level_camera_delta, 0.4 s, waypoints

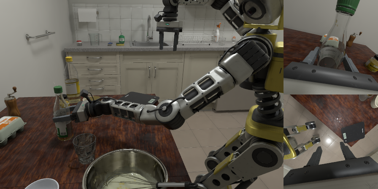R 127 141 946, -1 100 0, -85 -1 52, 60. L -342 390 729, -98 17 -6, -6 0 100, 73. Camera 1261, 0 38 93, 100 -1 0

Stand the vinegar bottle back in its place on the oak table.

R500500500500500500500 L503500500500500500537
